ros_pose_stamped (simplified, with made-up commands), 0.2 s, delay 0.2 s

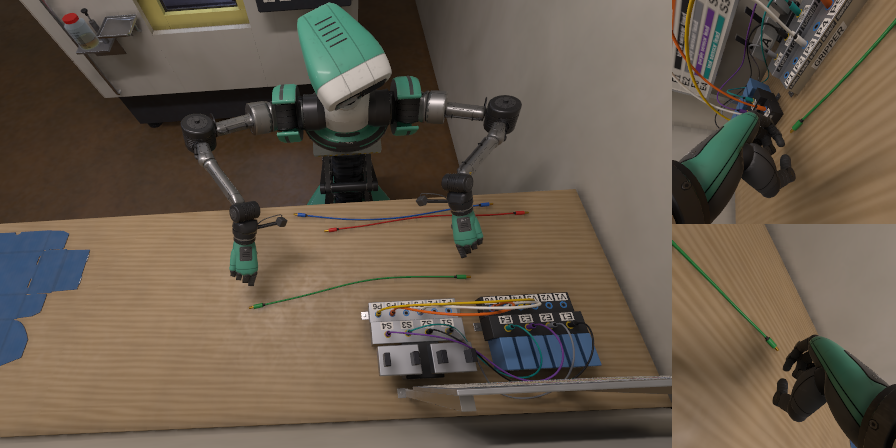R 620 -334 73, 4 -34 -94, 99 14 -1, 4, tips 18 33 106, 18 61 108, 7 43 74, -10 40 66, -22 39 60. L 565 328 79, 1 34 -94, -100 3 0, 5, tips 18 -33 106, 18 -62 108, 6 -43 74, -10 -40 66, -21 -39 59. Base. Camera 933 -33 1003, -45 -3 -89, 4 100 -5
right_pose: {position: {x: 0.6204, y: -0.3343, z: 0.0729}, orientation: {x: 0.645, y: 0.744, z: -0.115, w: 0.128}}
right_gripper: {position: 0.0044}
right_thumb: {thumb_x: 0.0177, thumb_y: 0.0328, thumb_z: 0.1063}
right_index: {index_x: 0.0183, index_y: 0.0611, index_z: 0.1080}
right_middle: {middle_x: 0.0065, middle_y: 0.0433, middle_z: 0.0742}
right_ring: {ring_x: -0.0098, ring_y: 0.0403, ring_z: 0.0658}
right_little: {little_x: -0.0217, little_y: 0.0391, little_z: 0.0599}
left_pose: {position: {x: 0.5655, y: 0.3275, z: 0.0785}, orientation: {x: -0.687, y: 0.706, z: 0.121, w: 0.123}}
left_gripper: {position: 0.0049}
left_thumb: {thumb_x: 0.0177, thumb_y: -0.0327, thumb_z: 0.1061}
left_index: {index_x: 0.0182, index_y: -0.0619, index_z: 0.1079}
left_middle: {middle_x: 0.0061, middle_y: -0.0434, middle_z: 0.0744}
left_ring: {ring_x: -0.0098, ring_y: -0.0400, ring_z: 0.0658}
left_little: {little_x: -0.0213, little_y: -0.0393, little_z: 0.0594}
base: {forward: 0.0000, left: 0.0000, turn_left: 0.000}

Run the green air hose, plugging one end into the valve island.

right_pose: {position: {x: 0.6192, y: -0.3301, z: 0.0754}, orientation: {x: 0.645, y: 0.744, z: -0.117, w: 0.131}}
right_gripper: {position: 0.0049}
right_thumb: {thumb_x: 0.0177, thumb_y: 0.0327, thumb_z: 0.1063}
right_index: {index_x: 0.0183, index_y: 0.0612, index_z: 0.1081}
right_middle: {middle_x: 0.0065, middle_y: 0.0433, middle_z: 0.0743}
right_ring: {ring_x: -0.0098, ring_y: 0.0403, ring_z: 0.0659}
right_little: {little_x: -0.0215, little_y: 0.0391, little_z: 0.0600}
left_pose: {position: {x: 0.5643, y: 0.3318, z: 0.0777}, orientation: {x: -0.687, y: 0.707, z: 0.118, w: 0.121}}
left_gripper: {position: 0.0051}
left_thumb: {thumb_x: 0.0176, thumb_y: -0.0325, thumb_z: 0.1062}
left_index: {index_x: 0.0177, index_y: -0.0621, index_z: 0.1073}
left_middle: {middle_x: 0.0060, middle_y: -0.0434, middle_z: 0.0745}
left_ring: {ring_x: -0.0099, ring_y: -0.0403, ring_z: 0.0658}
left_little: {little_x: -0.0211, little_y: -0.0393, little_z: 0.0595}
base: {forward: 0.0000, left: -0.0003, turn_left: 0.000}
